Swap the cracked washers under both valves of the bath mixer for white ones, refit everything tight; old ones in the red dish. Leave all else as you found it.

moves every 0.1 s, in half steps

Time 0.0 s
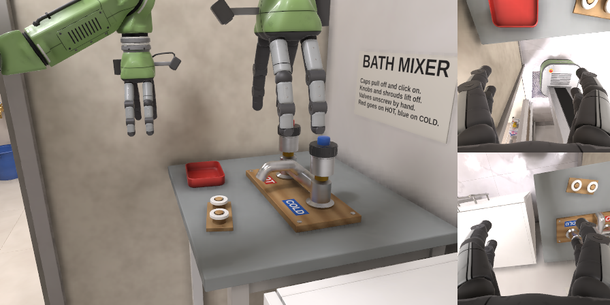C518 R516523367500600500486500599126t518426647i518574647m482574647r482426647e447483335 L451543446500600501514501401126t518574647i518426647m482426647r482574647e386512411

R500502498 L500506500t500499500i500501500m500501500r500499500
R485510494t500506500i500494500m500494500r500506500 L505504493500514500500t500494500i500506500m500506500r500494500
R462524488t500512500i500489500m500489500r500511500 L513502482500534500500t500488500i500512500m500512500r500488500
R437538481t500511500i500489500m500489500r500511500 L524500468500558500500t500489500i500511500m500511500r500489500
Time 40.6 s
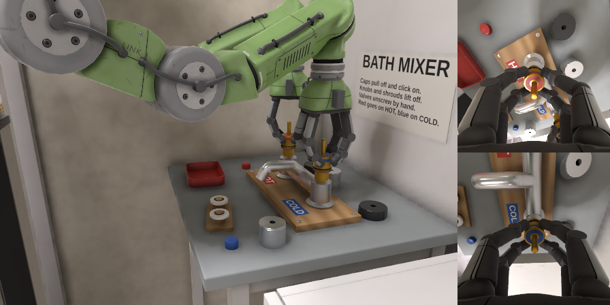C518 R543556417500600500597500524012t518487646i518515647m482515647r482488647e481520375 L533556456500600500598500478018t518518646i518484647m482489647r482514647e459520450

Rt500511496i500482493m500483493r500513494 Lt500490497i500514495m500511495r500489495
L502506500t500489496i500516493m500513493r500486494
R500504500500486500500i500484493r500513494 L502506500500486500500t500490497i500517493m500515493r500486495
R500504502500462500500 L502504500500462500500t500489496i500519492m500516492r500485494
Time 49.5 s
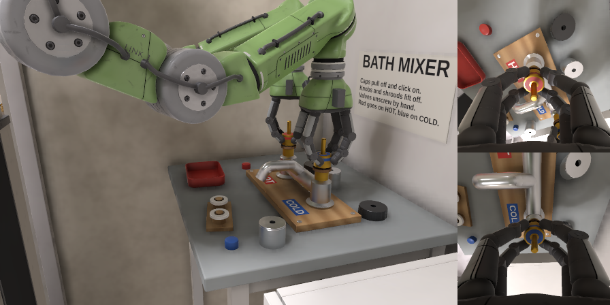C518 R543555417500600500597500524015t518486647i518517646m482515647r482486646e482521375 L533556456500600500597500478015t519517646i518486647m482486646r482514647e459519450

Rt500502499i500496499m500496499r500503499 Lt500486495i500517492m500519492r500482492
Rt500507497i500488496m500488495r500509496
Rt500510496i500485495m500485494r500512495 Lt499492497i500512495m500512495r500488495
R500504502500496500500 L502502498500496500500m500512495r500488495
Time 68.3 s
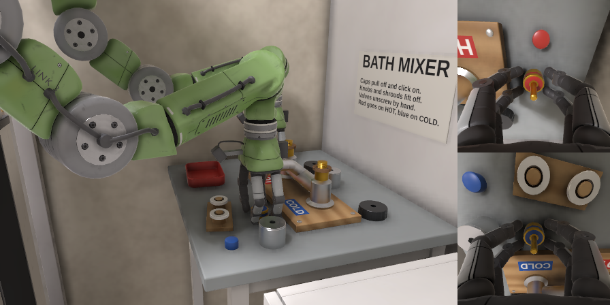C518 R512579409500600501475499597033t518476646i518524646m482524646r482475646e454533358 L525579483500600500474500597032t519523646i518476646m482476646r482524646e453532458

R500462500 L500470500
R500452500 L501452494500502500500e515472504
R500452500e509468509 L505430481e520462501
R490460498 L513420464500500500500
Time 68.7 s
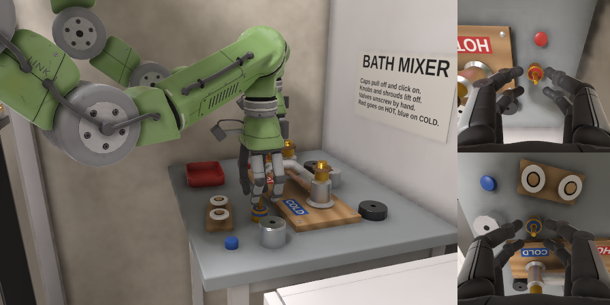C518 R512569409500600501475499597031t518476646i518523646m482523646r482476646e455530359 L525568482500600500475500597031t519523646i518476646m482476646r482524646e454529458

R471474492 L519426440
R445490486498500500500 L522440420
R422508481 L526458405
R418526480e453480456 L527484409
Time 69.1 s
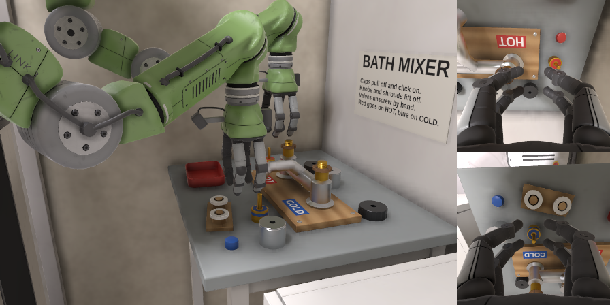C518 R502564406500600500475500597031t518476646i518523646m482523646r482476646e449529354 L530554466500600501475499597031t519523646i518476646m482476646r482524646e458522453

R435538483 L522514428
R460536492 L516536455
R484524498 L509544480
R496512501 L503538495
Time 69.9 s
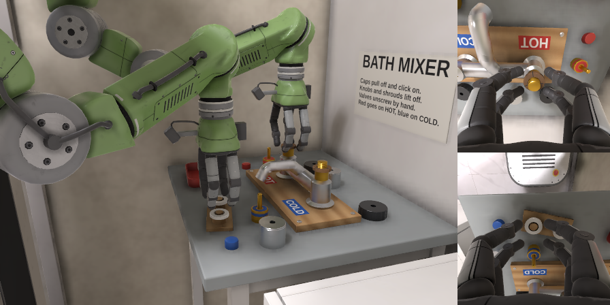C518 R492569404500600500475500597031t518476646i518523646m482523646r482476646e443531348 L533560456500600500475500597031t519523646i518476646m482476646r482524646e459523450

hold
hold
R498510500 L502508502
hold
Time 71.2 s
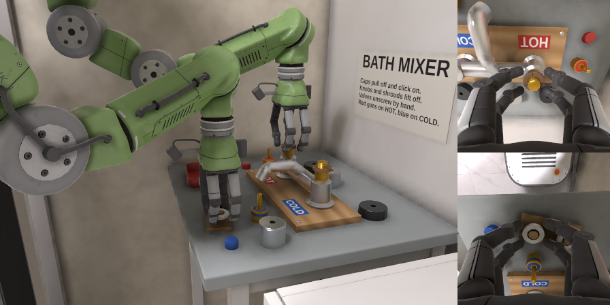C518 R493577404500600500475500597031t518476646i518523646m482523646r482476646e442533347 L533560456500600500475500597031t519523646i518476646m482476646r482524646e459523450

hold
hold
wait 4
Rt500504500i500496500m500496500r500503500 Lt500496500i500504500m500504500r500496500
hold
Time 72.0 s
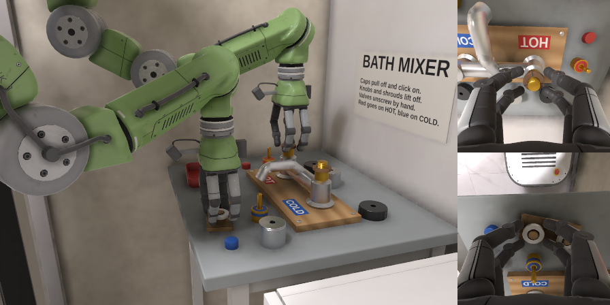C518 R493577404500600500475500597028t518478646i518522646m482522646r482477646e442534347 L533560456500600500475500597027t519521646i518478646m482478646r482522646e459523450

Rt500504500i500496500m500495500r500503500 Lt500495500i500504500m500504500r500496500
Rt500504500i500496500m500495500r500503500 Lt500496500i500504500m500504500r500496500
Rt500504500i500496500m500495500r500503500 Lt500496500i500504500m500504500r500496500
Rt500504500i500496500m500495500r500503500 Lt500496500i500504500m500504500r500496500
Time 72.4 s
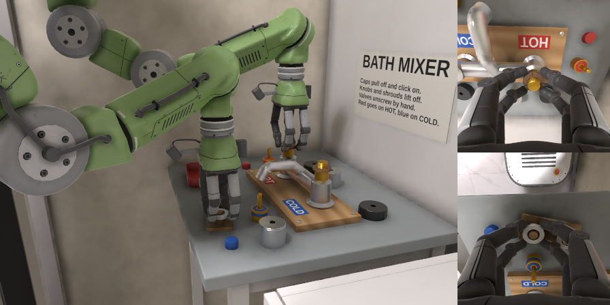C518 R493577404500600500475500597018t518483646i518517646m482517647r482480646e442534347 L533560456500600500475500597018t519516646i518483646m482482646r482517646e459523450

Rt500499500i500496500m500501500r500503501 Lt500496500i500504500m500504500r500496500
Ri500496500m500501500r500503501 Lt500501500i500505500m500500501r500495500
Ri500501500r500504500 Lt500498499i500503499m500504499r500497499
Rt500503500i500497499m500495499r500503499 Lt500493497i500509496m500510496r500491496
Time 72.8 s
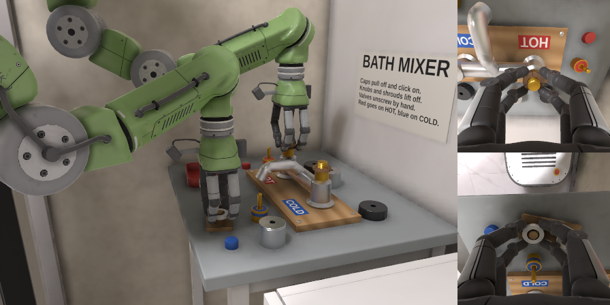C518 R493577404500600500475500597019t518482646i518516647m482517647r482483647e442533347 L533560456500600500475500597015t519515646i518485647m482484647r482516647e459523450

Rt500508498i500490496m500488496r500509496 Lt500489495i500515493m500516493r500485493
Rt500509497i500488495m500487495r500511495 Lt500489495i500516493m500516493r500484493
R498496500r500510496 L502500500t500490496i500515494m500514494
R498478500i500490497m500491497r500511497 L502492500
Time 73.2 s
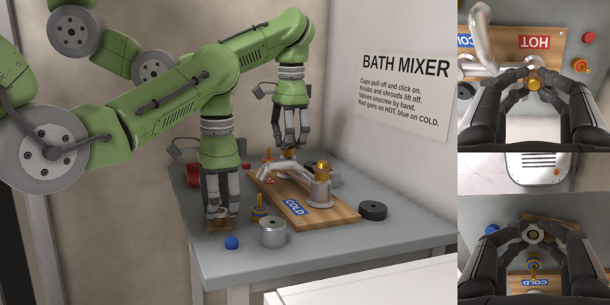C518 R493576404500600500475500597011t519486645i518513645m482512645r482484645e443533347 L533560456500600500475500597011t519513645i518486646m482486646r482514646e459523450

R503456506 L500480500t499491497
R515432518r500511496 L500468500
R528424538t499506498i500489496m500490497r500512496 L493468505
R543430558 L480476515
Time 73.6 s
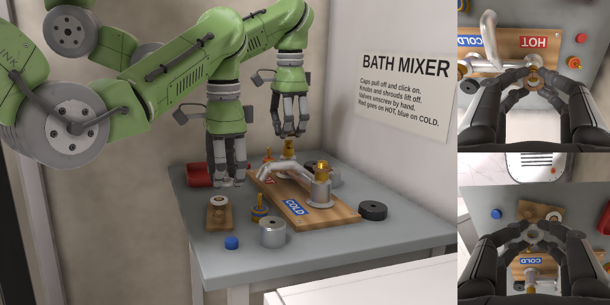C518 R497561410500600500475500597011t519486645i518513646m482512646r482485646e447528353 L532552456500600500475500597011t519513646i518486646m482486646r482514646e459520450

R555442571 L460488530
R560452578 L442496545
R563460584 L429504553
R563468586t499507497i500488495m500489495r500512495 L425508556
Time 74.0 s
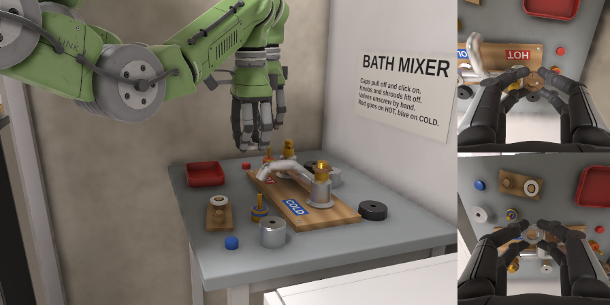C518 R510549427499600499475500597011t519486645i518512646m482512646r482485646e462519369 L519550466500600500475500597011t519513646i518486646m482486646r482514646e449520452

R565474585t499508497i500486494m500488494r500514494 L425512556
R570480587t499509497m500487494 L427514553
R572486588 L436516546
R572492588m500488495 L449516538
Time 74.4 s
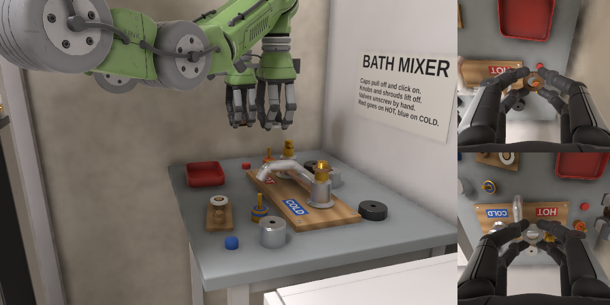C518 R525544445499600499475501597010t519487646i518512646m482511645r482485646e476512387 L504551476501600500475500597011t519513646i518486646m482486646r482514646e437522452

R562500578 L467514525
R545510558
R527516534 L496508501
R512512514
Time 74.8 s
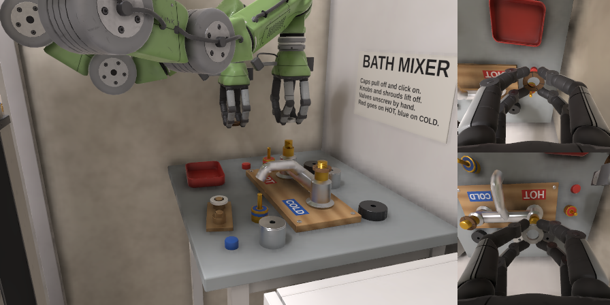C518 R533545456499600499475501597009t519487646i518512646m482511645r482485646e485507398 L502552479500600500475500597011t519513646i518486646m482486646r482514646e434522452

hold
Rt499505498i501491497m501494498r501509497e495432495 Le496434499
Rm501494498
Ri501491496m501493497r501509496
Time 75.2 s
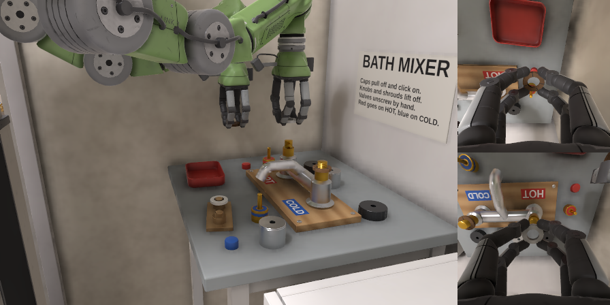C518 R533545456500600500475500597010t520487646i518513646m482512646r482485646e485508398 L501552479500600500475500597011t519513646i518486646m482486646r482514646e433517451

Ri501490496m501492497r501511496e497432496
Re497430496
Re497430496
R502504500 L499506496
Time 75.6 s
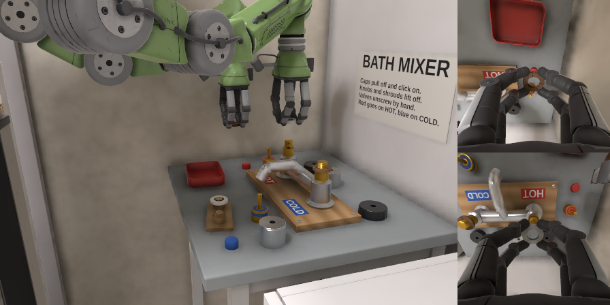C518 R533545456500600500475500597010t520487646i518513646m482512646r482485646e485508398 L502552479500600500475500597011t519513646i518486646m482486646r482514646e433517451

hold
R502504502t498505498i501490496m501493497r501510496
R502504502 Lt500490495m500513495
Ri501490496m501493497r501510496
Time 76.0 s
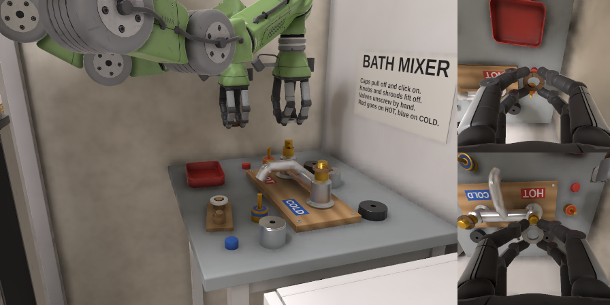C518 R533545456500600500475500597010t519486646i518513646m482512646r482485646e485508398 L502552479500600500475500597011t519512645i518486646m482486646r482514646e433517451

R502506500i501490496m501492497r501509496
R500524502i501490496m501492497r501509496
R500542502i501490496m501492497r501509496
R500554502i501490496m501493497r501509497
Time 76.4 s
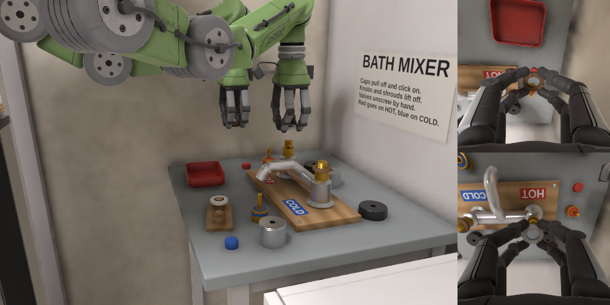C518 R533550456499600500475500597011t519486646i518513646m482512646r482485645e485510398 L502552478500600500475500597010t519512645i518486646m482486646r482514646e433517451

R502554502i501490496m501493497r501509497
R502544502i501490496m501493497r501509497
R502532500i501490496m501493498r501510497
R500528500i501490496m502493498r501510497
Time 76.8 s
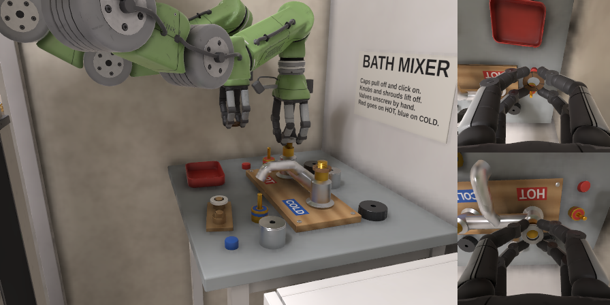C518 R533557457500600500475500597011t519486646i518513646m482512646r482484646e485513398 L501552478500600500475500597010t519512645i518486646m482486646r482514646e433517451

R500532498t499507497i502488495m502491497r502511496
R502524500i502488495m502490496r502512495
Rt499506498i502490496m502493497r502510496
Ri502489496m502493497r502510496
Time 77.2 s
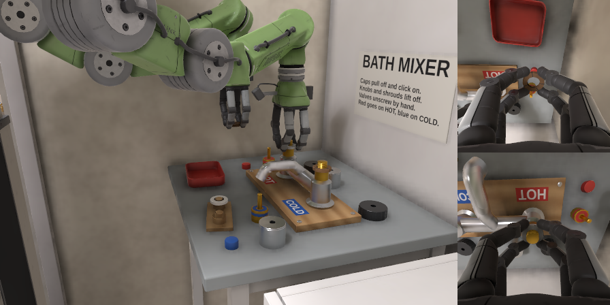C518 R533561456500600500475500597011t519486646i518513646m482511646r482485646e484514397 L502552479500600500475500597010t519512645i518486646m482486646r482514646e433517451

R500504500i502489495m502493497r502510496
Rt499505498i501491497m501494498r501508497
Rt500502499i500497499m500498499r500503499
Rt500499500i500501500m500501500r500499500
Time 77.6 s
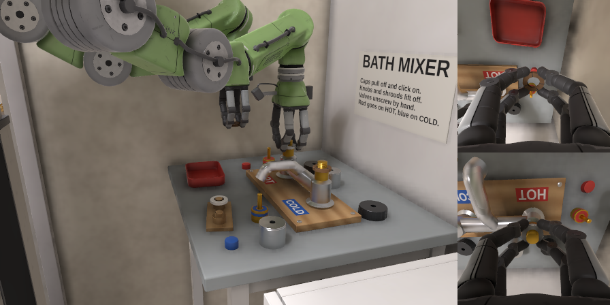C518 R533561456500600500475500597012t520485646i518513646m482512646r482484646e484514397 L502552478500600500475500597010t519512645i518486646m482486646r482514646e433517451

Rt500499500i500501500m500501500
Rt499498500i500502500m500502500r500499500
Rt499498500i500502500m500503500r500498500
Rt499494500i500507500m500508500r500494500 Lt499491496i501514494m501513495r501485494
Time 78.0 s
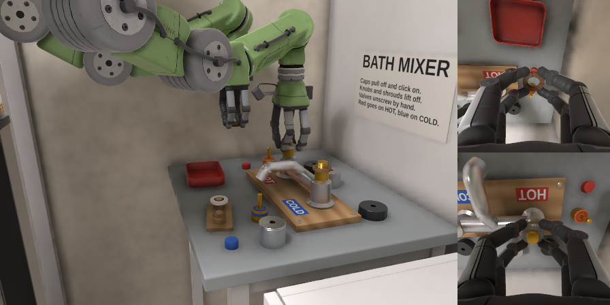C518 R533561456500600500475500597017t519482646i518516646m482515646r482481646e484514397 L502552479500600500475500597010t519512645i518486646m482486646r482514646e433517451

Rt499492500i500508500m500511500r500492500
Rr500494500
Rt500498501m500505501r500499501
R502500500m500501501 L498508498
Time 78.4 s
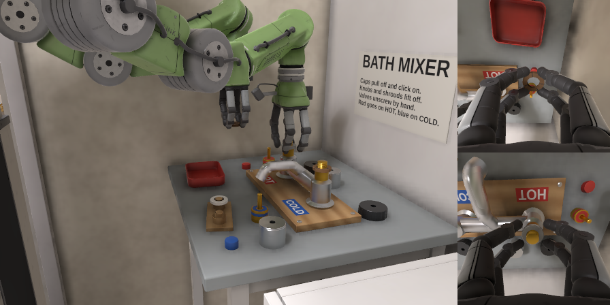C518 R533561456500600500475500597031t519476647i518523646m482524646r482476646e484515397 L502552479500600500475500597010t519512645i518486646m482486646r482514646e433517451

R502486500t500501500 L489512494
R498468498 L478518485
R484458486 L458532474i501514494m501513495r501486494
R467458470 L440546464i501514494m501513495r501485494
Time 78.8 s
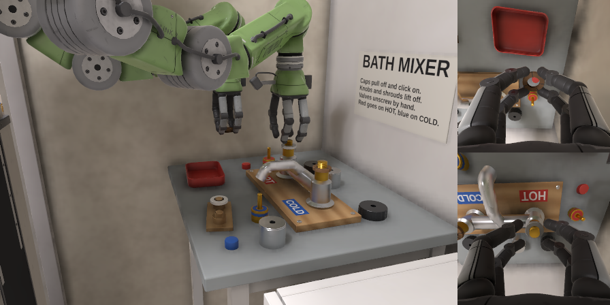C518 R531553454500600500475500597031t519477646i518523646m482524647r482477647e484513397 L495556475500600500475500597010t519512645i518486646m482486646r482514645e427519449

R446470451 L431556460i501514494m501513495r501485494
R432482439 L431560460i501514494m501513495r501485494
R425498434 L447558468i501514494m501513495r501486494
R427510434 L466548479i501514494m501513495r501486494
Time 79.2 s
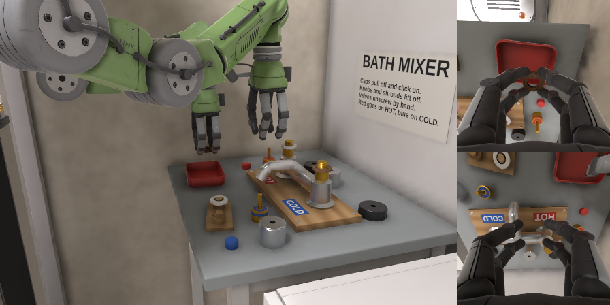C518 R517549441501600501475499597031t519477646i518523646m482524647r482477647e473518386 L483567468500600500475500597010t519512645i518486646m482486646r482514645e412524444

R429520434 L484530490i501514494m501513495r501486494
R430528436 Li501514494m501513495r501486494
R430540438 Li501514494m501513495r501486494
R432552439 L498506498i501514494m501513495r501486494
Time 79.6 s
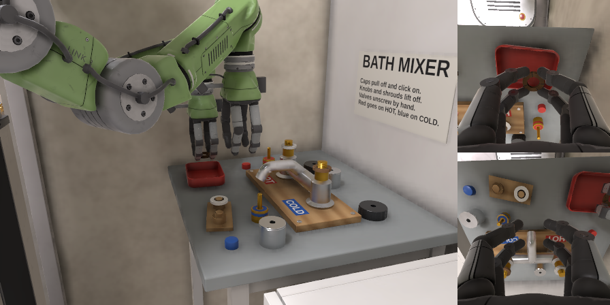C518 R502553428500600501475499597031t519477646i518523646m482524647r482477647e461524371 L482569467500600500475500597010t519512645i518486646m482486646r482514645e410525443

R437566447 Li501514494m501513495r501486494
R449578455 Li501514494m501513495r501486494
R467576470 Li501514494m501513495r501486494
R483566484 Li501514494m501513495r501486494
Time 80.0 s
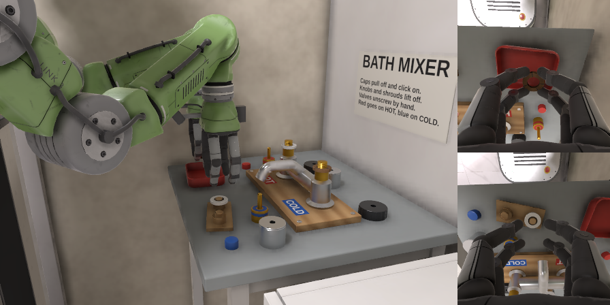C518 R493566419500600500475500597031t519477646i518523646m482524647r482477647e452533359 L482569467500600500475500597010t519512645i518486646m482486646r482514645e410525443

R493544495 Li501514494m501513495r501486494
Li501514494m501513495r501486494
Li501514494m502513495r501486494
Li502514494m502513495r501486494
Li502514494m502513495r502486494
Li502514494m502513495r502486494
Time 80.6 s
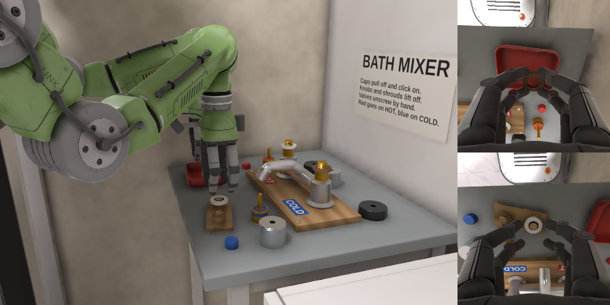C518 R492569419500600500475500597031t519477646i518523646m482524647r482477647e451535358 L482569467500600500475500597010t519512645i518486646m482486646r482514645e410525443

Li502514494m502513495r502486494
R498514498 L498506498i502514494m502513495r502486494
Li502514494m502513495r502486494
Li502514494m502513495r502486494
Li502514494m502513495r502486494
Li502514494m502513495r502486494
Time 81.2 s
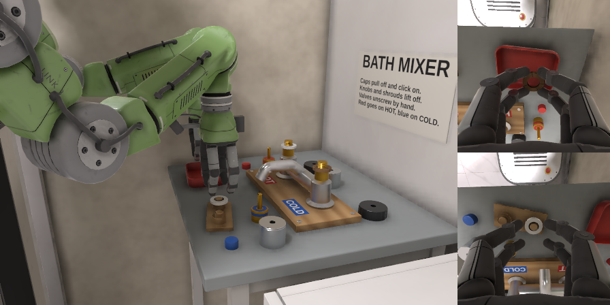C518 R492570419500600500475500597031t519477646i518523646m482524647r482477647e451535358 L482569467500600500475500597010t519512645i518486646m482486646r482514645e410525443

R498516500 L498512500i502514494m502513495r502486494
R498532500 L496534499t499491496i502514494m502513495r502486494
R498544498 L495550497i502514494m502513495r502486494
R500544498 L497552496i502514494m502513495r502486494
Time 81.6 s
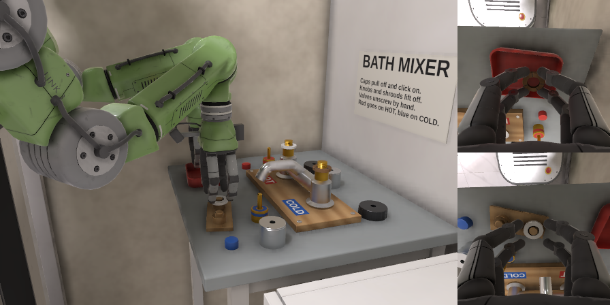C518 R492575419500600500475500597031t519477646i518523646m482524647r482477647e450537357 L481575467500600500475500597011t519512645i518486646m482486646r482514645e409527443

R500536500 L498540498i502514494m502513495r502486494
L498524498i502514494m502513495r502486494
Li502514494m502513495r502486494
R500508498 Li502514494m502513495r502486494
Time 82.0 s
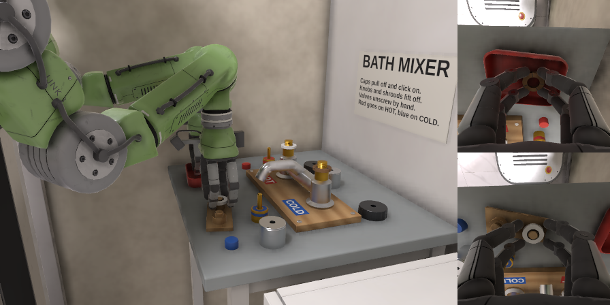C518 R492577419500600500475500597031t519477646i518523646m482524647r482477647e450538357 L481579467500600500475500597011t519512645i518486646m482485646r482514645e408528443

Li502514494m502513495r502486494
Rt500504500i500497501m500496500r500505500 Lt499494498i501509497m501509497r501491497
Rt500505500i500496501m500495500r500506500 Lt500499499i500502499m500502499r500498499
Ri500496500m500495500r500506500 Lt500501500i500499500m500499500r500501500
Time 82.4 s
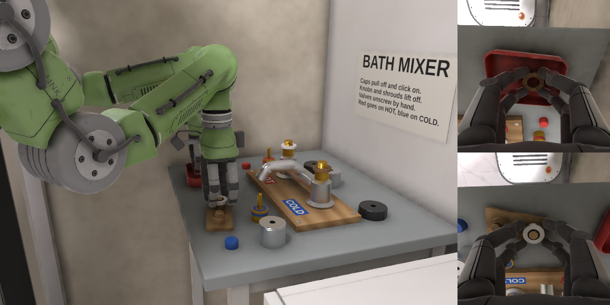C518 R492577419500600500475500597024t519481646i518521647m482520647r482481647e450538357 L481579467500600500475500597013t519514646i518485646m482484646r482515646e408528443

Rt500505500i500494500m500495500r500506500 Lt500501500i500499500m500499500r500501500
Rt500505500i500494500m500495500r500506500 Lt500501500i500499500m500499500r500502500
Rt500505500i500495500m500495500r500506500 Lt500502500i500498500m500498500r500502500
Rt500502500i500500499m500494500r500501499 Lt500507500i500494500m500494500r500506500
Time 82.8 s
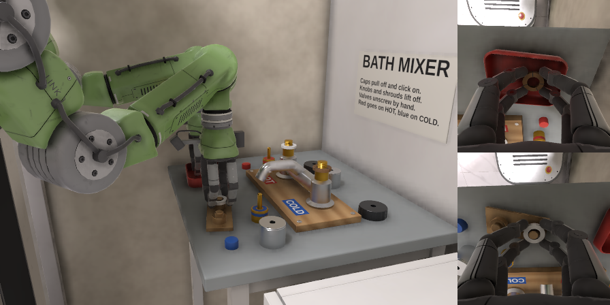C518 R492577419500600500475500597016t519485647i518517647m482516647r482485648e450538357 L481579467500600500475500597018t519516646i518483646m482482646r482517646e408528443

Rt500503499i500493497m500494498r500507497 Lt500509500i500493500m500493500r500507500
Rt500507497i500486495m500489495r500513494 Lt500506500i500495500m500495500r500505500
Rt500511495i500481493m500484492r500519492 Lt500502500
R498504500i500483493 L498498498t500500501r500501501
